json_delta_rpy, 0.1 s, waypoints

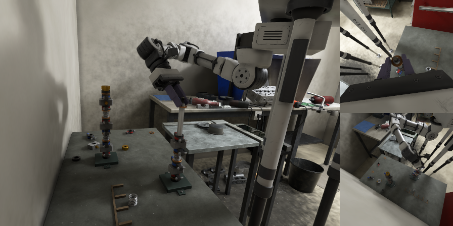R 398 277 1056, -70 11 -71, 17 99 0, 30. Base. Camera 159 811 1167, 45 -86 -25, -88 -48 8

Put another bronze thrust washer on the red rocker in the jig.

{"arm": {"position": {"x": 0.0, "y": -0.2, "z": -73.9}, "rotation": {"roll": -0.1, "pitch": 0.1, "yaw": -0.3}, "grip": 0.00}, "base": {"forward": -0.1, "left": 0.0, "turn_left": 0.0}}
